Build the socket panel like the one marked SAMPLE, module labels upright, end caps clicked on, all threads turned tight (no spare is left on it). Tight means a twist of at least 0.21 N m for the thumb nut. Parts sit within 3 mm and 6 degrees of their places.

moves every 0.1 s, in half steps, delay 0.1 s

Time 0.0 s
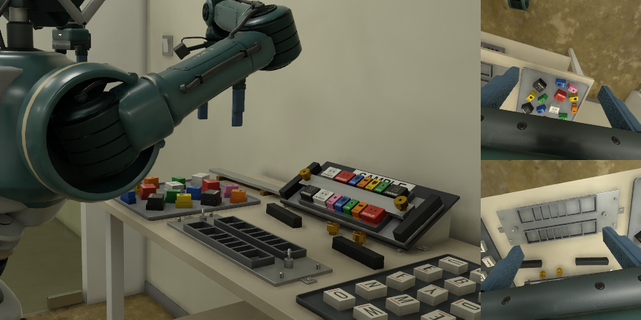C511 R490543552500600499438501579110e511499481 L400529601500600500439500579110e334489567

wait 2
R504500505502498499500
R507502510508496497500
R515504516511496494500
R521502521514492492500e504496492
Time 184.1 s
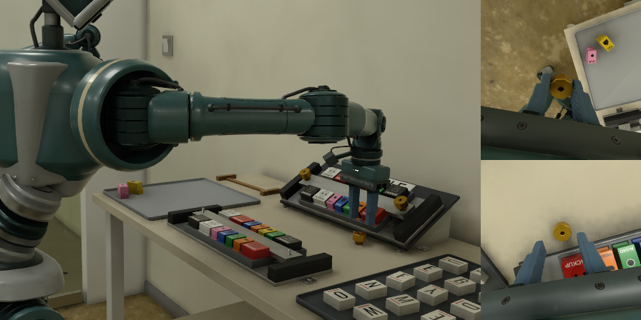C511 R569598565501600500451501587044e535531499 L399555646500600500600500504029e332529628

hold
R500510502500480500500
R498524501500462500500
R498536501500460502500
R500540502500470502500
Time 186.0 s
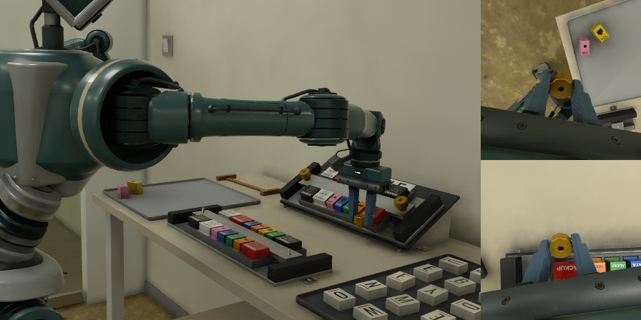C511 R568593565500600500429500571029e535530498 L412560637500600500599500511029e342530634

R449434447500482500500 L603538428500486500500
R426466423500474500500 L604538426500484498500e609502536
R414488412500472502500 L604538426500484498500
R407500406498470501500 L603540428500484498500
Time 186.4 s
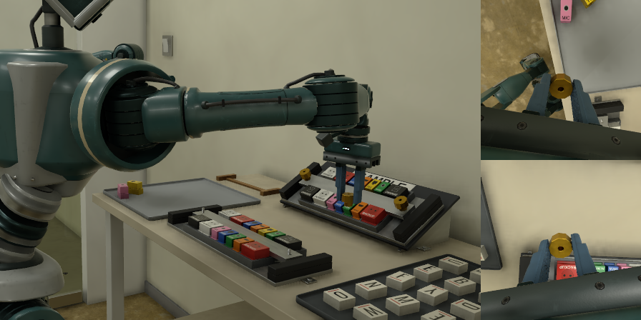C511 R555584552501600501419500559029e536524478 L434568622500600500598500522029e364531642

R405502406498468501500 L603540428500484498500
R405502406500468502500 L603540428500484500500
R409504406500470502500 L603538428500486498500
R417514417500472502500 L603538430500486498500
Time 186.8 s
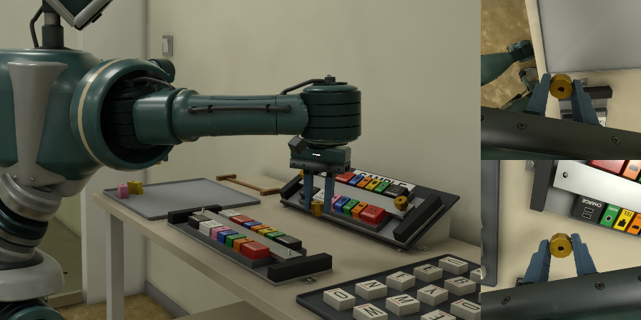C511 R536584532500600501408500540029e531527457 L455576607499600500595501532029e391534643

R430526430498476500500 L603540430500484498500
R457540457498484500500 L600540433500484500500
R480546481 L593542438500486498500
R493532494500498502500 L564544458500492498500
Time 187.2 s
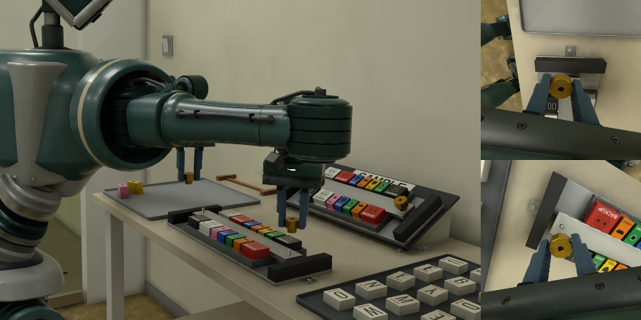C511 R526591523501600500404501528029e527530448 L476585592499600500591501542029e415538635

L532544479500496498500
L511528496
L504510501500498500500
hold
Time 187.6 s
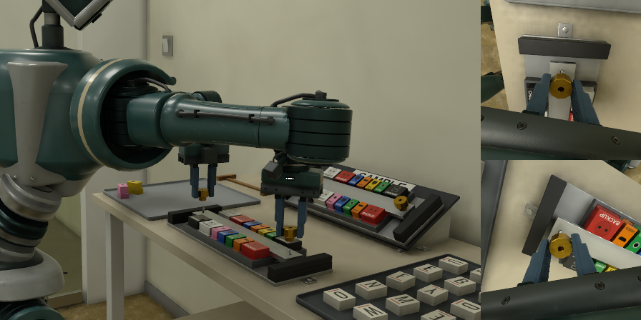C511 R526593522500600500404500528029e527530447 L480591590500600500590500544029e419542632

hold
hold
hold
R501516504 L500516502
R501530506 L500530502
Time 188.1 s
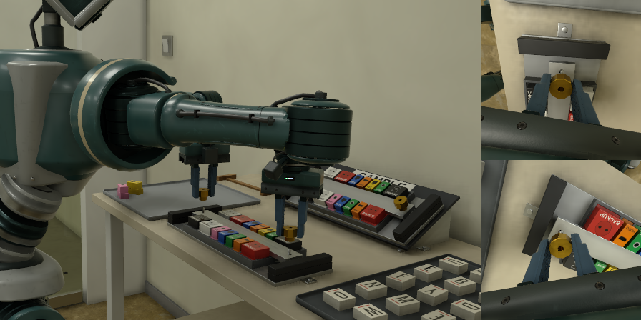C511 R526594523500600500404500528029e527530448 L480592590500600500590500544029e419542632

R499536504 L500536502e498510500
R500528502 L500528500
R500516500 L500516500
R500506502502500500500
